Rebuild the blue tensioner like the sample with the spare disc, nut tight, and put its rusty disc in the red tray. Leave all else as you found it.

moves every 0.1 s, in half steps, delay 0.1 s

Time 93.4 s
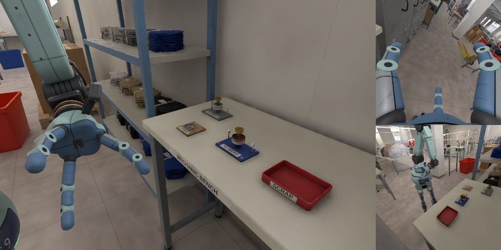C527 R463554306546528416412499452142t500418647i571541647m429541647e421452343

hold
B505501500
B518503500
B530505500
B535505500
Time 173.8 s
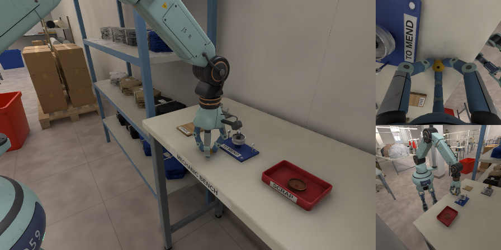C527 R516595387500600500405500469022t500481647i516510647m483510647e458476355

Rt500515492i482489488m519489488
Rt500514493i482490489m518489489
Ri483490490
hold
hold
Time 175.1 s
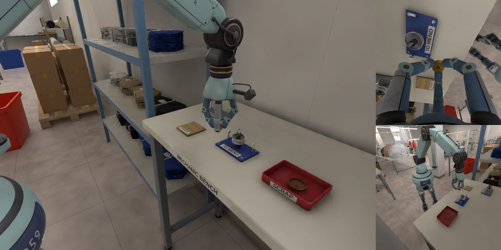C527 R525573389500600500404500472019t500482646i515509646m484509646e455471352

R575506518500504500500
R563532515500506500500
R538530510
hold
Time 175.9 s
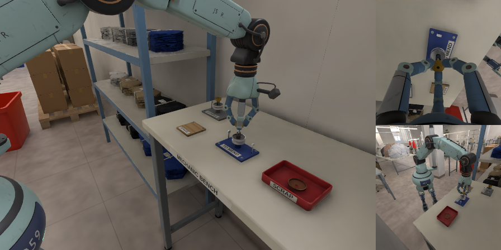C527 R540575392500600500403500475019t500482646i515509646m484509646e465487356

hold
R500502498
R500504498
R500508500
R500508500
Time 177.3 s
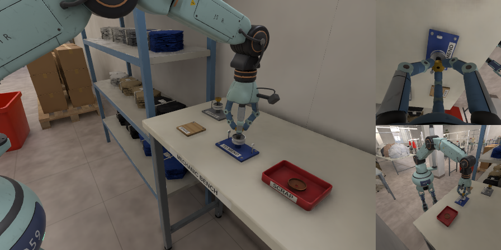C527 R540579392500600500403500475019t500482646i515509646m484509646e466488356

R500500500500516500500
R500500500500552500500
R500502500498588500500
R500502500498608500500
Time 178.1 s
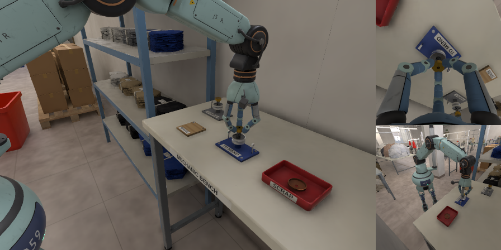C527 R540579392501600500435500576019t500482646i515509646m484509646e466488356

R500500500498608502500
R500500500498610500500
R500502500500612500500
R500500498500612500500
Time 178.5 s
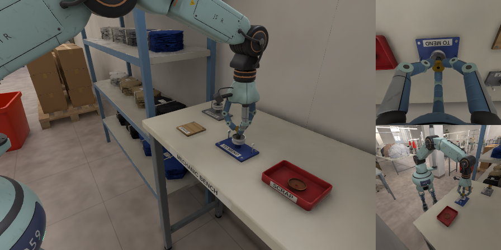C527 R540579392500600500512500599019t500482646i515509646m484509646e466488356

R500500498500608502500
R500500500498608502500
R500500498498610500500
R500500498500610500500
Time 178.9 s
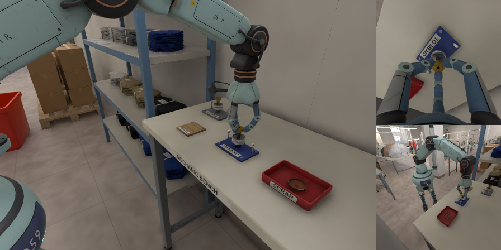C527 R540579392500600500581500558019t500483646i515509646m485509646e466488356

R500500498500608500500
R500500498500612500500
R500500498500612500500
R500500498498610502500
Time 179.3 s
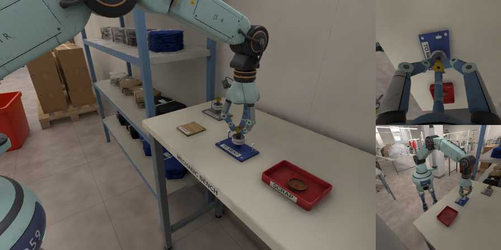C527 R540579392500600500598500479019t500482646i515509646m485509646e466488356

R500500498498610502500
R500500498500610500500
R500500498500610500500
R500500500498610500500t500514493i481492490m516489491
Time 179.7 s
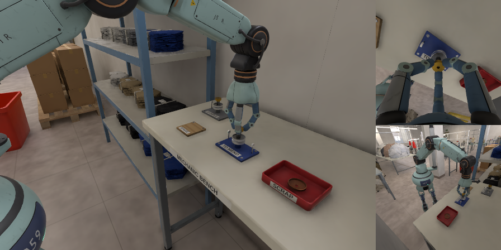C527 R540579392500600500551500414019t500482646i516508646m485509646e466488356

R500500500498610500500
R500500498500610500500
R500500498500610500500
R498500500498612500500
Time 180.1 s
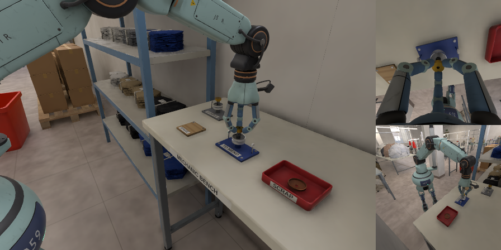C527 R540579392500600500470500405019t500482646i515509646m484509646e466488356

R498500500498600500500t500511495i487494493m513492493
R500500500500558500500t500504498i495498498m505497498
R500500500500508500500t500499500i501500500m499501500
R500500500500452500500t500497500i503501500m497501500
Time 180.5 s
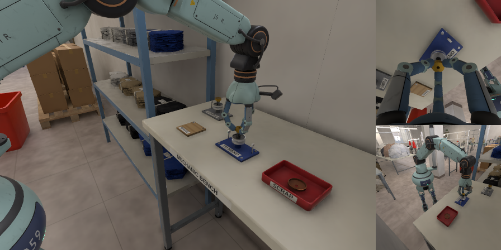C527 R540579392500600500424500436021t500481646i515509646m484509646e466488356

R500502500500410500500t500496500i504502500m496502500
R500502500500394500500t500497500
R500500502502392500500
R500498502502390500500t500498500i502501500m499501500
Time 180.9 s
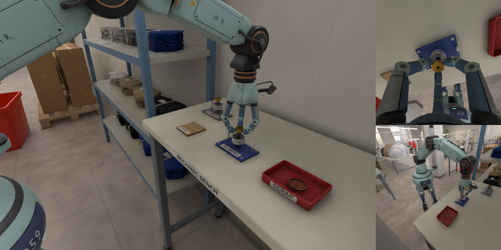C527 R540579392500600500479500402029t500477646i519511646m480511646e466489356

R500500500500392500500m499501500
R500500500500390500500i502501500
R500500500502390500500
R500500500502390500500
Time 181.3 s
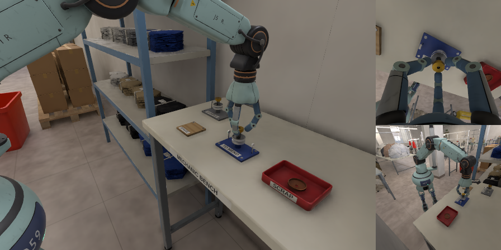C527 R540579392500600500558500418033t500476646i521512646m479512647e466489357

R500500498502392500500
R500500500500390500500
R500498500500390500500
R500500500502392500500
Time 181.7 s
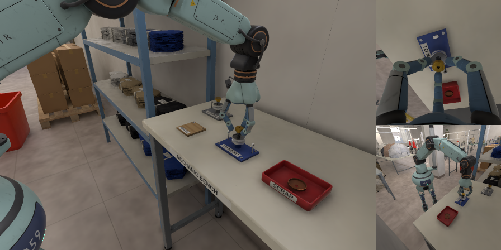C527 R540579392500600500599500488033t500476646i521513646m479512647e466489356

R500500500502392500500
R500500500500390500500
R500500500500390500500
R500500500502390500500
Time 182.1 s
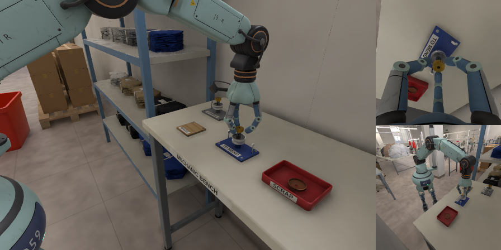C527 R540579392500600500576500565033t500476646i521513646m479512647e466489356

R500500500502392500500
R500500500502392498500
R500500500500390498500
R500498500500390500500
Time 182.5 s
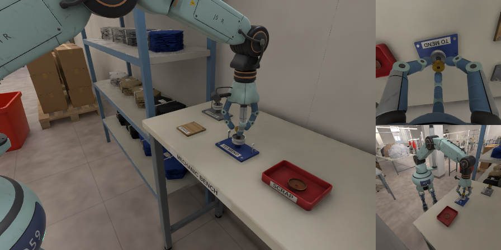C527 R540579392500600500504500600033t500476646i521513646m479512647e466488356

R500500500500392500500
R500500500500390500500
R500500500502390500500
R500500500502390500500
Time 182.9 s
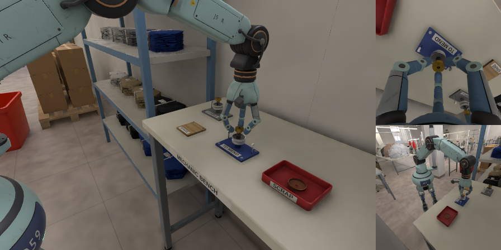C527 R540579392500600500429500571033t500476646i521513646m479512647e466488356

R500500500500392498500
R500500502500390498500
R500500500502396500500t500504500i497498500m504498500
R500500500500432500500
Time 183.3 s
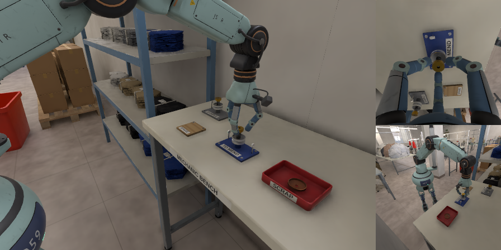C527 R540579392500600500400500496033t500476646i521513646m479512647e466488356

R500500500500470500500t500504500m504498500
Rt500504500i497498500m504498500
Rt500504500i497498500m504498500
R500500500500500500500t500499500i497498500m505497500
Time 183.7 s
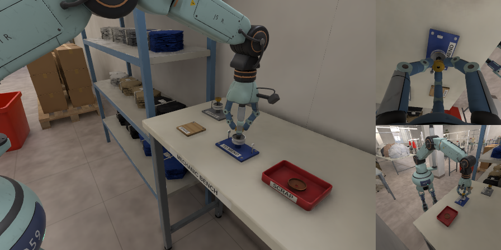C527 R540579392500600500403500474024t500480646i518510646m483510647e466489356

Rt500501500i499500500m502499499
Rt500507497i493496496m508495495
R500500498500504500500t500513495i487492493m514492492
R500500498500516500500t500511495
R500500500500552500500t500511495
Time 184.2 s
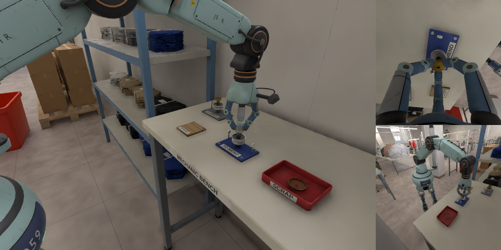C527 R540579392500600500403500477020t500482646i516509646m484509646e466488356

R500500500500590500500t500511495i488493494m514491492
R500500500498608500500t500512494i486493493m515490491
R500500498498610502500t500513494i484492492m516489490
R500500498500610502500t500514493i483491490m518488489
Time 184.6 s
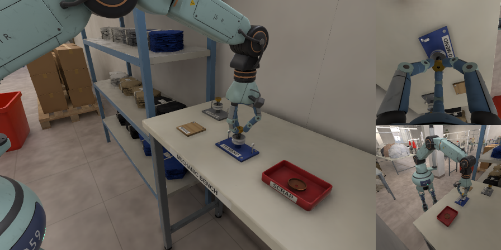C527 R540579392500600500409500541020t500482646i516509646m485509646e466488356

R500498498500610500500
R500498500498612500500
R498500500498612500500
R498500500500612500500
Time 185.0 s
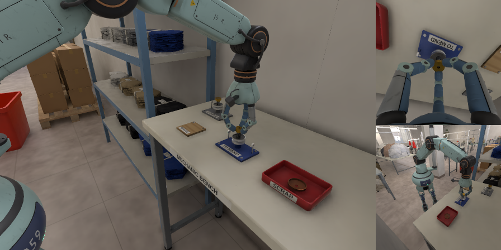C527 R540579392500600500469500595020t500482646i516509645m485509646e466488356

R500498500500610502500
R500498500500610502500
R500500500498610500500
R498498500498610500500
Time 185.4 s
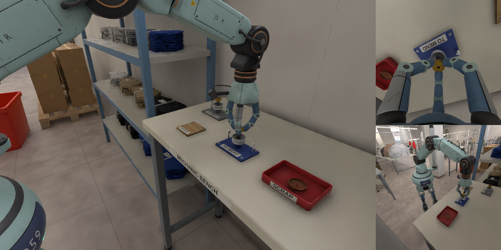C527 R540579392500600500550500586019t500482646i516508645m485509646e466489356

R498498500500610500500m517487489
R500500500500610500500
R500498500500612500500i483492491
R500498500500612500500
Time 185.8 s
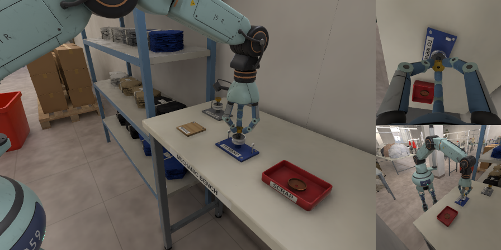C527 R540579392500600500598500521019t500482646i516509645m485509646e466488356

R500500500500612500500
R500500500500608502500
R500498500500610502500
R500498500498610500500
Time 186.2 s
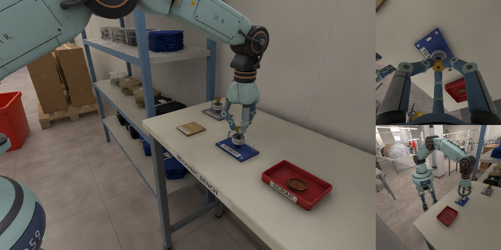C527 R540579392500600500581500442019t500482646i516509645m485509646e466489356

R500500500498610500500
R500500500500610500500
R500498500500610500500
R500498500498610500500
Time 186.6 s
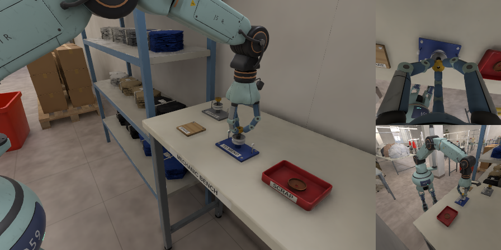C527 R540579392500600500511500401020t500482646i516509645m485508646e466489356

R500500500498610500500
R500500500500610500500
R500498500500602500500t500511495i487493494m513491493
R500498500498560500500t500504498i495498498m505497498
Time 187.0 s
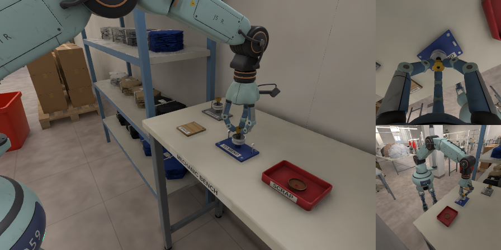C527 R540579392500600500435500424020t500482646i516509645m485508646e466488356

R500500500500508500500t500499500i501501500m499500500
R500500500500452500500t500497500i503502500m497501500
R500500498500410500500t500496500i504502500m496502500
R500500500500394500500t500497500
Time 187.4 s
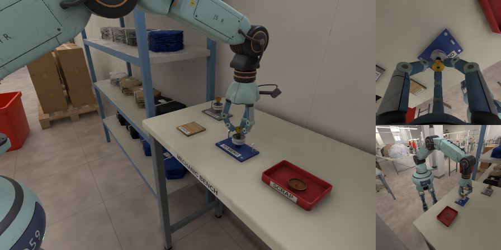C527 R540579392500600500442500419025t500479646i518511646m482509647e466488356

R500500500502392500500i501500500m497502500
R500500500502390500500t500498500i501501500
R500500500500392500500
R500500500500390500500m499501500
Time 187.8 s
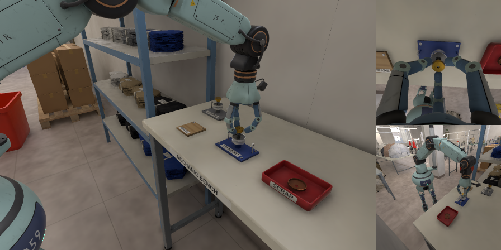C527 R540579392500600500520500402031t500476646i520512646m479512647e466489356

R500500500502390500500i501501501
R500500500502390500500
R500500500502390500500
R500500500500390500500
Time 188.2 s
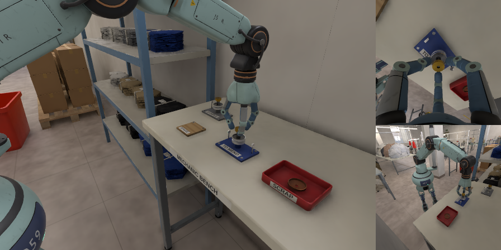C527 R540579392500600500585500448034t500476646i522513647m478512647e466489356

R500500500500390500500
R500500500502392500500
R500500500502390500500
R500500500502390500500
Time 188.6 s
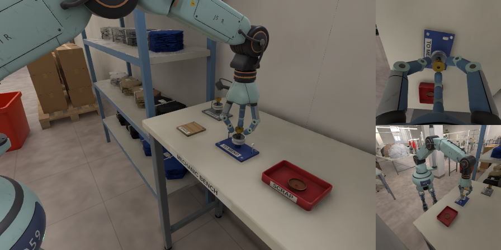C527 R540579392500600500596500528034t500476646i522513647m478512647e466489356

R500500500500392500500
R500500500500390498500
R500500500502390498500
R500500500502390500500
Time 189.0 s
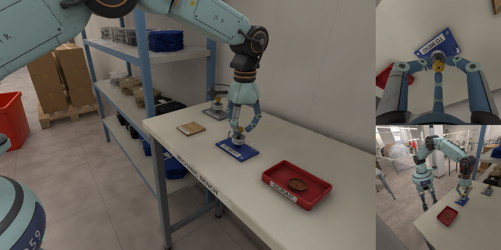C527 R540579392500600500544500590034t500476646i522513647m478512647e466488356

R500500500500390500500
R500500500500392500500
R500500500500390500500
R500500500500390500500
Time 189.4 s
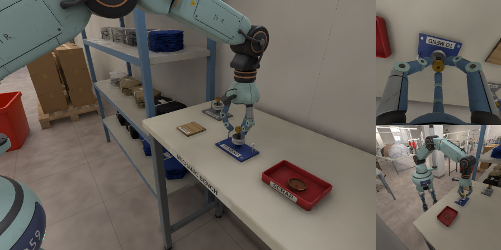C527 R540579392500600500464500593034t500476646i522513647m478512647e466488356

R500500500502390500500
R500500500502390500500
R500500500502390498500
R500500502502392498500
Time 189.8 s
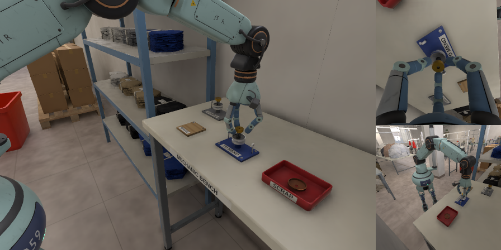C527 R540579392500600500407500536034t500476646i522513647m478512647e466489356

R500500500500398500500t500504501i495497500m505497500
R500500500500432500500
R500500500500470500500t500505500i495497500m505497500
R500500500500492500500t500506500i495497500m505497500
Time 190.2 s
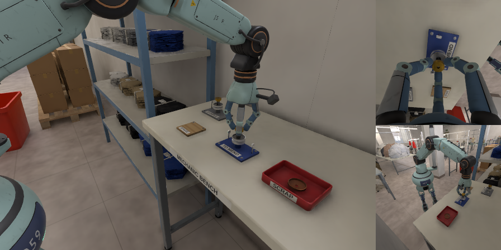C527 R540579392500600500403500476025t500479647i518511647m482510647e466489356

R500500500t500504500i495497500m503499500
Rt500504498i495497497m505497497
Rt500509495i488493493m512493493
Rt500515492i482489489m519490489
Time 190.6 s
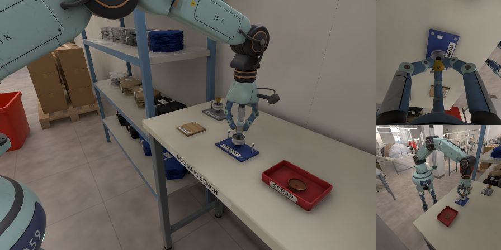C527 R540579392500600500403500474022t500481647i516510647m483509647e466489356

R500500500500504500500t500516492i481489488m520489488
R500498500500514500500
R500498500500552500500i482489489m519489489
R500498500500590500500
